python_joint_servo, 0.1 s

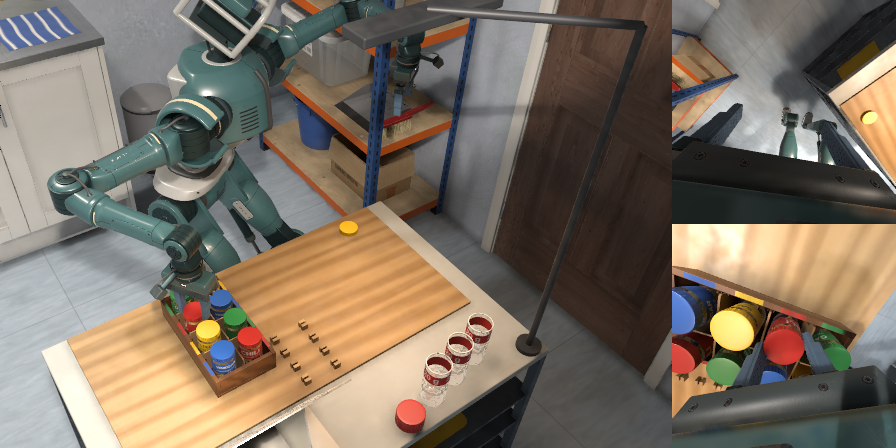R joints 92 120 -95 116 -93 87 -92, 210 -551 108, 1 0 -100, -100 4 -1, 51. L joints 114 52 -99 98 -74 98 -134, 461 264 253, 0 0 -100, 0 -100 0, 110. Torso joints 331. Base. Camera 813 -1415 1292, -23 71 -67, 94 33 4
right.servo_j([1.612, 2.101, -1.661, 2.020, -1.616, 1.521, -1.609])
right.gripper.move(0.051)
left.servo_j([1.985, 0.913, -1.732, 1.709, -1.298, 1.702, -2.345])
left.gripper.move(0.110)
torso.move(0.331)
base.move(0.000, 0.000, 0.000)

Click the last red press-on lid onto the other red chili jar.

right.servo_j([1.612, 2.101, -1.663, 2.020, -1.617, 1.518, -1.609])
right.gripper.move(0.062)
